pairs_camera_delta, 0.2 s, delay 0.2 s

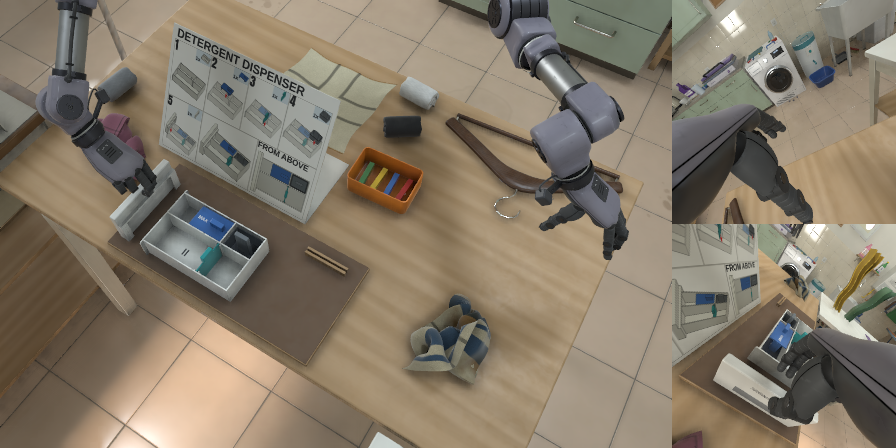R -415 -88 1278, 0 50 86, 85 45 -27, 36, tips 15 21 124, 23 73 125, 5 72 125, -11 40 66, -27 38 60. L 432 25 1091, -3 55 84, -91 -37 20, 96, tips 15 12 123, 26 -105 124, 5 -106 125, -16 -106 122, -40 -102 103. Base. Camera 1179, 0 -50 -86

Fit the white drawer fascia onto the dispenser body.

R: position x=-1 y=+13 z=+18 rotation rx=+0.0 ry=-0.3 rz=+0.8 grip=-14 thumb thumb_x=+0 thumb_y=+6 thumb_z=+0 index index_x=-1 index_y=-10 index_z=+0 middle middle_x=+0 middle_y=-8 middle_z=+0 ring ring_x=+0 ring_y=+0 ring_z=-1 little little_x=+0 little_y=+0 little_z=+0 | L: position x=+0 y=+0 z=+0 | base forward=+0 left=+0 turn_left=+0.0
